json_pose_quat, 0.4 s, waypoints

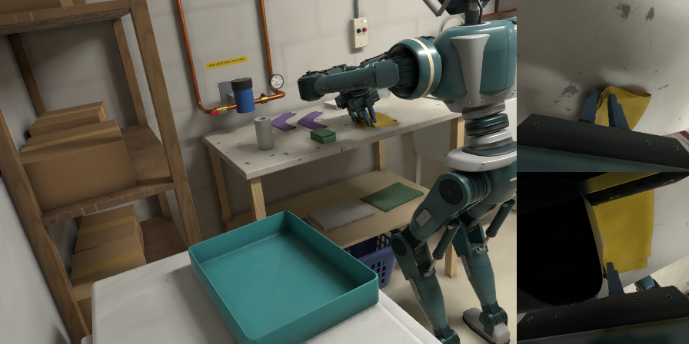R 363 135 907, -2 -30 -95, -5 -95 30, 15. L 469 130 904, -1 -31 -95, -4 -95 31, 19. Base. Camera -939 1079 1390, 88 -30 -38, -37 -92 -14
{"right": {"position": [0.363, 0.135, 0.907], "rotation": [0.153, 0.988, -0.026, -0.008], "gripper": 0.015}, "left": {"position": [0.469, 0.130, 0.904], "rotation": [0.155, 0.988, -0.022, -0.001], "gripper": 0.019}, "base": [0.000, 0.000, 0.000]}

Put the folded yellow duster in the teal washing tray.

{"right": {"rotation": [0.154, 0.988, -0.026, -0.007], "gripper": 0.032}, "left": {"gripper": 0.032}}
